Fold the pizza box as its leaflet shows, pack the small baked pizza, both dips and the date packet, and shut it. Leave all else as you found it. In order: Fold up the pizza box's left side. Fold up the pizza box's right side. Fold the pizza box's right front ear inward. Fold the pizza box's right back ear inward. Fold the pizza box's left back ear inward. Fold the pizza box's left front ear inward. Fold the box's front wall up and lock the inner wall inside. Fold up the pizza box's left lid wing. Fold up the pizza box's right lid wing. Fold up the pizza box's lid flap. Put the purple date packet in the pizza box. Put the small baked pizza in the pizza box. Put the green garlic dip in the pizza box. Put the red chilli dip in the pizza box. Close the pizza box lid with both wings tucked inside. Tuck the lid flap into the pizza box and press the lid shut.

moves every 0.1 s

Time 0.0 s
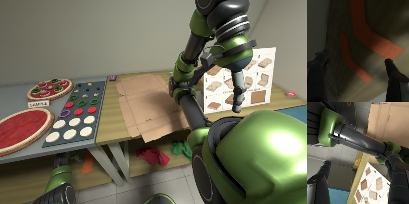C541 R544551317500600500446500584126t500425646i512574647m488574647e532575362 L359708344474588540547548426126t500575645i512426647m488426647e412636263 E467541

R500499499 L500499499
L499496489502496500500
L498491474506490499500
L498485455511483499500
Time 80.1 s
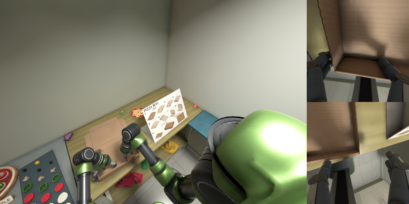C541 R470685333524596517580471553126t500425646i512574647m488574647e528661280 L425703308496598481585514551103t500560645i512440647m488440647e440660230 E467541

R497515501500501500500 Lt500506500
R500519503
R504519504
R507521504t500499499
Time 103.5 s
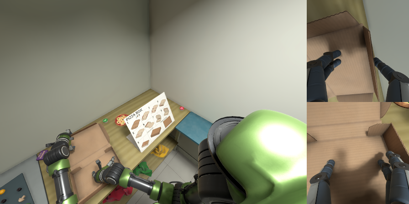C541 R417702318464573558581494558111t500434649i512574647m488553653e534662270 L362672347467583545475446581073t500542645i512452647m488452646e430656236 E467541

R499463503t500493497m500512497 L510478487t500503500
Rt500491497m500522495 Lt500507500
R502494499t500492497m500522494 Lt500508500
Rm500514496
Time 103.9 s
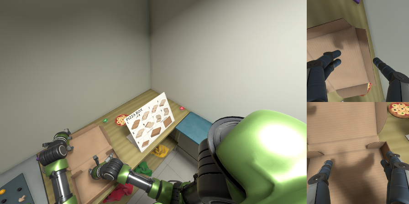C541 R417692319463573558581494558126t500427646i512574647m488567649e533662271 L364667344467584543475448581078t500547645i512452647m488452646e430657236 E467541

R500500500
Rm500503499
hold
L502499498
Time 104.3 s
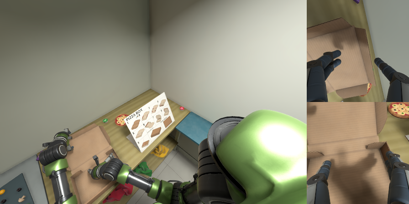C541 R417692319463573558581494558126t500425646i512574647m488574647e533662271 L364667344467584543475448581080t500549645i512452647m488452646e431657235 E467541

L503498498
hold
hold
hold
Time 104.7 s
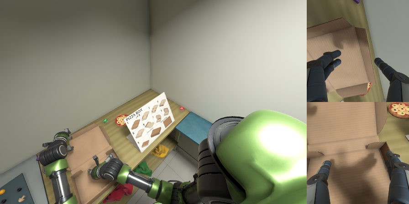C541 R417692319463573558581494558126t500425646i512574647m488574647e533662271 L365666344467584543475448581080t500549645i512452647m488452646e431657235 E467541

R504516496500498500500
R508531492500496500500
R510539491500496500500
R508534493
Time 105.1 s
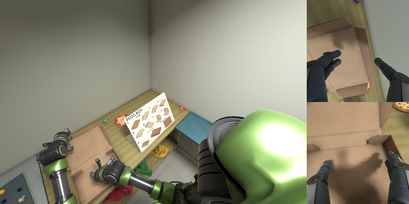C541 R418700317462573557579494561126t500425646i512574647m488574647e536662270 L365666344467584543475448581080t500549645i512452647m488452646e431657235 E467541

R504523497
R500513500
R495507506
R489506513
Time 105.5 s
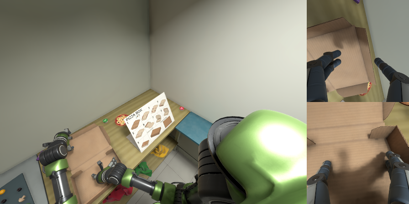C541 R418705317460573556579495562126t500425645i512574647m488576646e536662270 L364666344467584543475448581080t500549645i512452647m488452646e430657236 E467541

R485506519
R483505521m500496501
R487504517
R492502511t500503501m500495502
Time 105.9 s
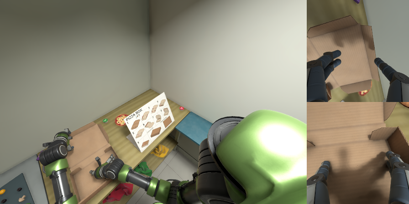C541 R413705323460573556578495562126t500423644i512574647m488577645e530662273 L364667344467584543475448581080t500549645i512452647m488452646e430657236 E467541

R497495505m500494503
R501485501t500504502m500494503
R503471498t500504502m500494502
R506461494t500501501m500499500
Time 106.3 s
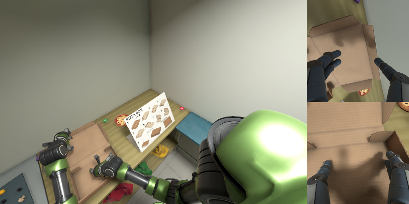C541 R413701324461573556578494562126t500426646i512574647m488572648e529662272 L365667344467584543475448581080t500549645i512452647m488452646e431657235 E467541

R506468494t500499500m500502499
hold
Rt500499499
hold
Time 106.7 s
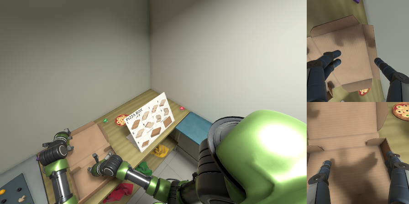C541 R414694322461573556578494562126t500425646i512574647m488573647e530662272 L365666344467584543475448581080t500549645i512452647m488452646e431657235 E467541

hold
hold
R503496498501500499500 L503497496493502510500t500495500i500504500m500505500
R506492497502499499500 L504494492486505521500
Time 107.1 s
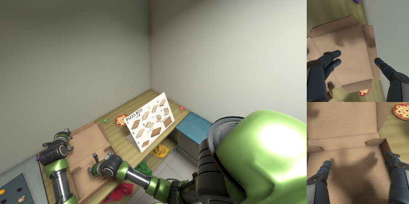C541 R414693322461573556579494562126t500425645i512574647m488573647e530662272 L365666343465584542476449582079t500548645i512453647m488452646e431657235 E467541

R509489496502499498500 L506492487480506534500t500495500i500505500m500505500
R512488496502498498500 L506491484478505542500t500496500i500505500m500505500
R514489496502499498500 L508491482479505548500t500497500i500502500m500503500
R516490496502499498500 L508490481481506551500t500490499i500507499m500508499
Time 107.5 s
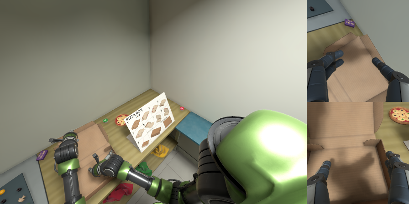C541 R417690321462572557577491563126t500425645i512574647m488573647e533662271 L365664338432569526502465594068t500543645i512458647m488458646e437659232 E467541

R516491497 L509492482483508551500t500497500i500502500m500502500
R517492497501499499500 L509493483483511551500t500501500
R518493498 L507495484481513550500
R518494498 L504497484478513549500m500498500
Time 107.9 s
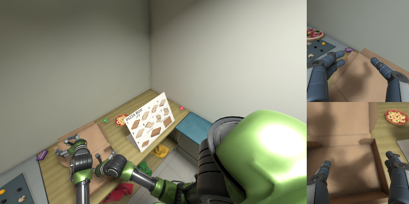C541 R423687321462572558577489563126t500425645i512574647m488573647e537662270 L367660333407524526526495596063t500540645i512460647m488461646e443661220 E467541

R519495499 L498499483475512547500
R518496499499500500500 L491501481473509546500
R519496500 L482501479470506546500
R518497500499499500500 L476501478468503545500
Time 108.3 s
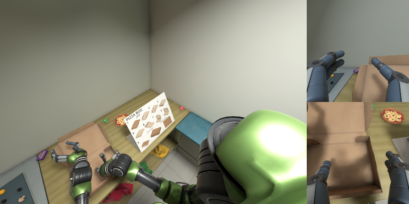C541 R429686320462573557576489564126t500425645i512574647m488573647e542662268 L365659327409482537528540587065t500541645i512460647m488460646e445662212 E467541

R518497499 L471502477467501543500
R518497499 L468503477466499541500
R518498499 L466506477466498539500
R518498500 L466508477465498537500
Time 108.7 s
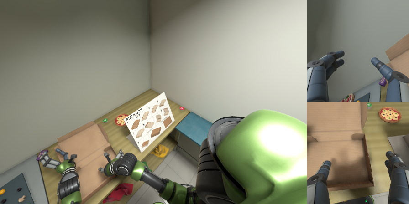C541 R435685320462573557576490564126t500425645i512574647m488573647e547662266 L354660320424457550498577563065t500541645i512460647m488460646e446662210 E467541

R517498500 L466510478465499534500
R516498500 L466512479466500531500
R515498499499500499500 L467514479466501530500
R515499499 L467516479466502528500
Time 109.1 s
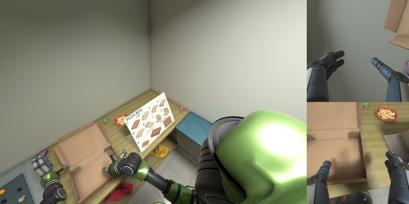C541 R440684321462573556576490564126t500425645i512574647m488573647e551661263 L343664313442455568465589529065t500541645i512460647m488460646e444662212 E467541

R515499500 L468517478466503527500
R515499500 L469517477466505527500
R515499500 L470517476466507528500
R516498500 L470518475464509528500
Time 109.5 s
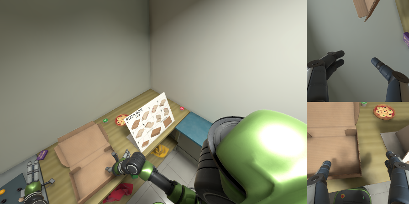C541 R445684321462574556576490565126t500425645i512574647m488573647e554661261 L332670306458469586438578498065t500541645i512460647m488460646e439662214 E467541

R517499500 L469517474462511530500
R518499499 L468516473460514530500
R519499499500500499500 L468515474458518529500
R519499500 L468514477456520526500
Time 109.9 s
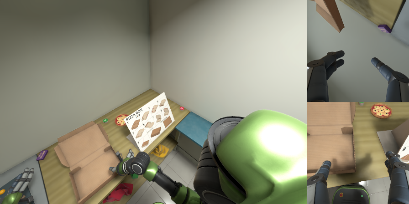C541 R451684321462574556576490565126t500425645i512574647m488573647e558660258 L321677298479501598414547481065t500541645i512460647m488460646e429660216 E467541

R519499500 L469515480453521520500
R519500500 L468517481450519513500
R520501500 L466518481447513506500
R520501500500500499500 L465517480446507502500
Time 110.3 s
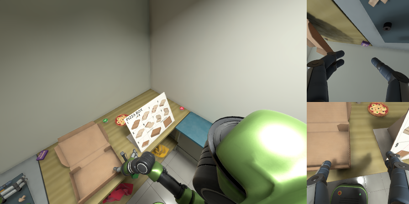C541 R457684321463574556575489565126t500425645i512574647m488573647e562658254 L311684291496552585403519484065t500541645i512460647m488460646e412655220 E467541

R520501500 L466514479445502502500
R519501500501500499500 L469511478446499503500
R517501500 L476507481452500504500
R513501500 L484504485462501503500
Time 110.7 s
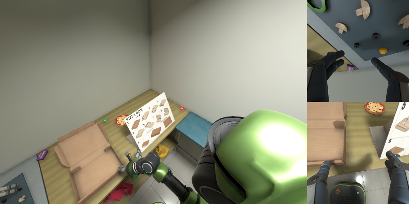C541 R464684321464574556575488565126t500425645i512574647m488573647e565657250 L300690283496592539403505478065t500541645i512460647m488460646e398646230 E467541

R509501500 L492501491476502502500
hold
hold
hold
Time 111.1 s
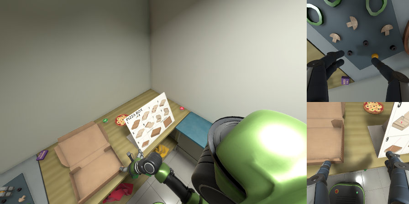C541 R465685321464574556575488565126t500425645i512574647m488573647e566656248 L297691280495598519402499480065t500541645i512460647m488460646e395642235 E467541

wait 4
R502499500
hold
hold
hold
R501500500 B501499499
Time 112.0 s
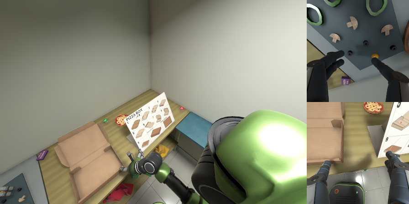C541 R466685321464574556575488565126t500425645i512574647m488573647e566656248 L297691280494598519402498480065t500541645i512460647m488460646e395642235 E467541

B509496491
B522490479
B534483467
B541479460
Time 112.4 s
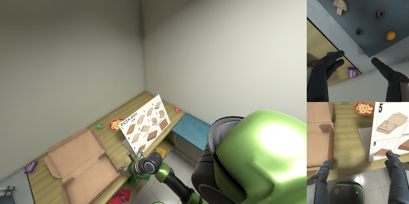C541 R466684323464574557575487565126t500425645i512574647m488573647e566656249 L297691282494598520402499480065t500541645i512460647m488460646e395642233 E467541

B542479460
B536483466
B524489476
B510495489
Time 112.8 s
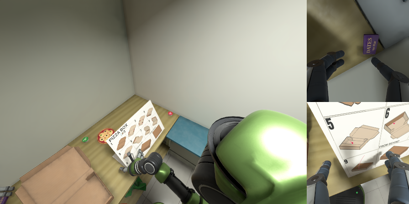C542 R466685319464575556575488565126t500425645i512574647m488573647e567656243 L298691278495598518402498480065t500541645i512460647m488460646e396642229 E467541

hold
R501497494501500499500
hold
hold
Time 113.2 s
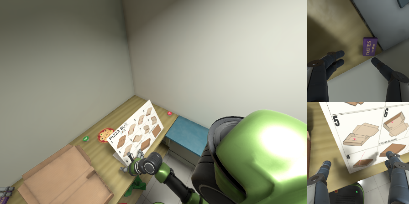C541 R466684322464574557575487565126t500425645i512574647m488573647e566656250 L297691281494598520402499479065t500541645i512460647m488460646e395642236 E467541

hold
hold
hold
hold
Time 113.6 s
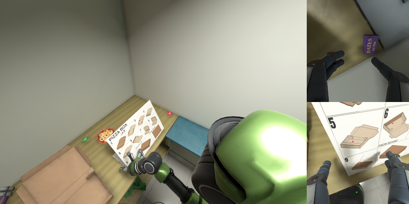C541 R466685321464575556575487565126t500425645i512574647m488573647e566656248 L297691280494598519402498480065t500541645i512460647m488460646e395642234 E467541

hold
hold
hold
hold
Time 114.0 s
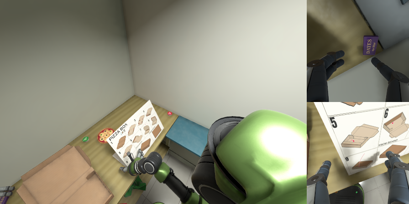C541 R466685321464575556575487565126t500425645i512574647m488573647e566656248 L297691280495598519402499480065t500541645i512460647m488460646e395642235 E467541

L489500489500495499500
L477502478500491498500
L468505474499489498500
L468506478498489499500
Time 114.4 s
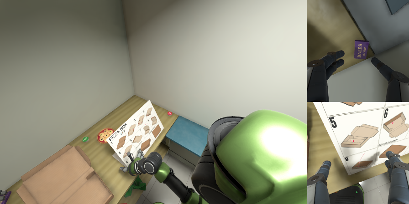C541 R466685321464574556575487565126t500425645i512574647m488573647e566656248 L289693274495598518404501470065t500541645i512460647m488460646e390638234 E467541

L478504487
L489501493
hold
hold
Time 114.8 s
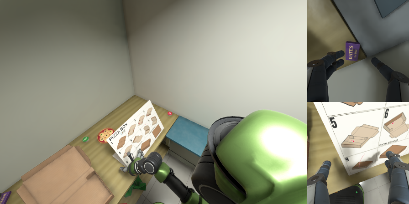C541 R466685321464575556575487565126t500425645i512574647m488573647e566656248 L285694271494598516406500466065t500541645i512460647m488460646e385634235 E467541

hold
hold
L508510508500502500500
L514520515500503500500
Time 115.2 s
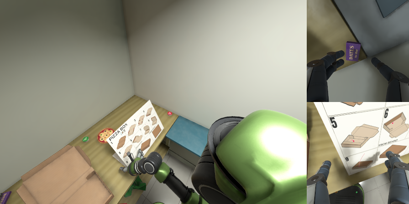C541 R466685321464574556575487565126t500425645i512574647m488573647e566656248 L286695273494598517406500467065t500541645i512460647m488460646e385634235 E467541

L514527514500503500500
L508525508
L504520502
L502514500
